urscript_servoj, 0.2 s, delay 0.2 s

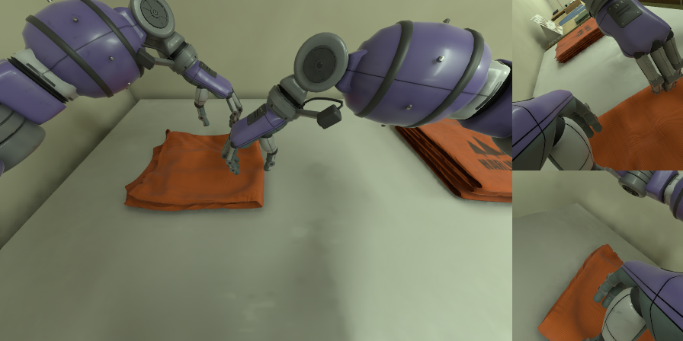R joints 126 36 -86 108 -73 61 155, 456 9 885, 0 -1 -100, -6 100 -1, 52, tips 15 13 124, 21 80 125, 4 81 125, -13 81 121. L joints 122 33 -73 72 107 -81 -47, 599 98 909, -1 6 -100, -7 100 6, 52, tips 15 -13 124, 21 -80 125, 4 -80 125, -12 -81 122. Torso joints 285. Base. Head 0 49. Camera 201 0 1164, 66 0 -75, 0 -100 0
servoj([2.2058, 0.6362, -1.5031, 1.8811, -1.2753, 1.0586, 2.7028]) # right
rq_move(116) # right
set_thumb([0.015, 0.013, 0.124]) # right
set_index([0.021, 0.080, 0.125]) # right
set_middle([0.004, 0.081, 0.125]) # right
set_ring([-0.013, 0.081, 0.121]) # right
servoj([2.1345, 0.5753, -1.2799, 1.2539, 1.8733, -1.4098, -0.8210]) # left
rq_move(118) # left
set_thumb([0.015, -0.013, 0.124]) # left
set_index([0.021, -0.080, 0.125]) # left
set_middle([0.004, -0.080, 0.125]) # left
set_ring([-0.012, -0.081, 0.122]) # left
set_torso([0.285])
set_base([0.000, 0.000, 0.0000])
set_head([-0.0016, 0.8496])

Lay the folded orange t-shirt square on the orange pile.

servoj([2.2041, 0.7161, -1.5105, 2.0151, -1.3107, 1.0320, 2.7775]) # right
rq_move(117) # right
set_index([0.021, 0.081, 0.125]) # right
servoj([2.1009, 0.3890, -1.2658, 1.1179, 1.8381, -1.3434, -0.8273]) # left
rq_move(117) # left
set_head([-0.0016, 0.8473])
